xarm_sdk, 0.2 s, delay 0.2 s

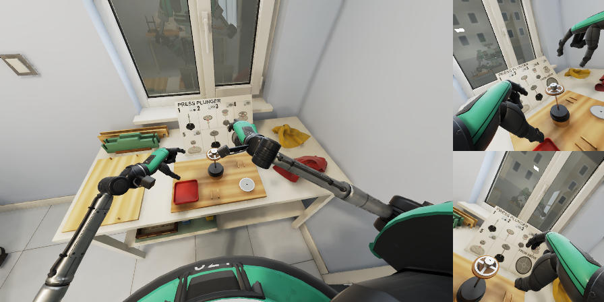R 501 -105 1038, 47 14 -87, 88 0 48, 73, tips 15 2 124, 24 88 126, 6 92 125, -10 40 66, -21 39 60. L 463 109 974, 26 -53 -81, -86 25 -44, 61, tips 15 6 125, 15 -97 126, 6 -44 75, -10 -40 66, -21 -39 59. Base. Head -9 47. Camera 87 -12 1437, 66 -10 -74, -15 -99 0
right.set_servo_cartesian([500.5, -104.8, 1037.7, 151.3, -7.1, 94.1])
right.set_gripper_position(643)
right.move_thumb(15.3, 2.2, 124.3)
right.move_index(24.0, 87.8, 125.6)
right.move_middle(6.0, 91.9, 125.3)
right.move_ring(-10.0, 39.9, 66.2)
right.move_little(-21.3, 38.9, 60.0)
left.set_servo_cartesian([463.4, 109.2, 974.0, -151.5, -22.8, -118.1])
left.set_gripper_position(542)
left.move_thumb(15.2, 5.9, 124.5)
left.move_index(15.1, -96.6, 125.6)
left.move_middle(6.1, -44.0, 74.8)
left.move_ring(-10.2, -40.1, 66.3)
left.move_little(-21.4, -38.9, 59.4)
base.move(0.0, 0.0, 0.0)
head.move(-8.7, 46.7)

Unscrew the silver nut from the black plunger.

right.set_servo_cartesian([509.5, -78.2, 1023.5, 161.6, -7.0, 79.9])
right.set_gripper_position(365)
right.move_thumb(15.3, 19.8, 124.3)
right.move_index(23.7, 75.7, 125.6)
right.move_middle(6.0, 75.9, 125.3)
right.move_ring(-10.2, 40.0, 65.9)
right.move_little(-21.3, 39.1, 60.1)
left.set_servo_cartesian([495.2, 99.1, 931.5, -159.1, -37.2, -115.7])
left.set_gripper_position(350)
left.move_thumb(14.8, -5.2, 125.7)
left.move_index(15.5, -86.1, 126.1)
left.move_middle(6.1, -43.5, 72.8)
left.move_ring(-10.1, -40.1, 64.5)
left.move_little(-20.9, -39.4, 58.2)
base.move(0.1, 0.2, 0.0)
